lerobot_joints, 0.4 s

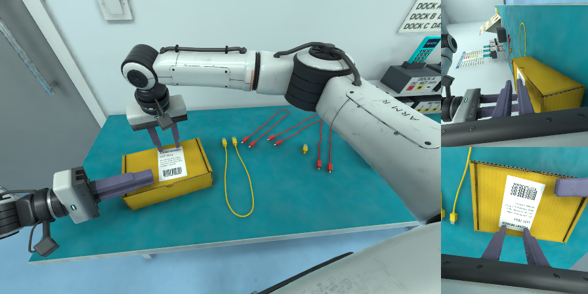R joints 92 9 -91 73 81 -84 65, 563 -11 94, 21 0 -98, 0 100 0, 40. L joints 91 54 -127 104 27 34 133, 455 55 102, 17 -96 -21, -3 21 -98, 12. Torso joints 316. Base. Head -20 46. Camera 146 -27 486, 65 -24 -72, -34 -94 0
{"right_j1.pos": 91.9, "right_j2.pos": 9.1, "right_j3.pos": -91.4, "right_j4.pos": 73.0, "right_j5.pos": 81.3, "right_j6.pos": -84.4, "right_j7.pos": 64.7, "right_grip.pos": 31, "left_j1.pos": 91.4, "left_j2.pos": 54.1, "left_j3.pos": -127.2, "left_j4.pos": 103.6, "left_j5.pos": 26.6, "left_j6.pos": 34.1, "left_j7.pos": 132.8, "left_grip.pos": 9, "t1.pos": 315.8, "forward.pos": 0.0, "left.pos": 0.0, "turn_left.pos": 0.0, "pan.pos": -20.0, "tilt.pos": 46.0}

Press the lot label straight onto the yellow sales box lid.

{"right_j1.pos": 91.1, "right_j2.pos": 10.9, "right_j3.pos": -92.0, "right_j4.pos": 78.9, "right_j5.pos": 80.3, "right_j6.pos": -84.1, "right_j7.pos": 68.9, "right_grip.pos": 31, "left_j1.pos": 102.5, "left_j2.pos": 68.1, "left_j3.pos": -130.0, "left_j4.pos": 106.8, "left_j5.pos": 10.0, "left_j6.pos": 42.3, "left_j7.pos": 150.5, "left_grip.pos": 39, "t1.pos": 315.7, "forward.pos": 0.0, "left.pos": -0.1, "turn_left.pos": 0.0, "pan.pos": -20.0, "tilt.pos": 46.0}
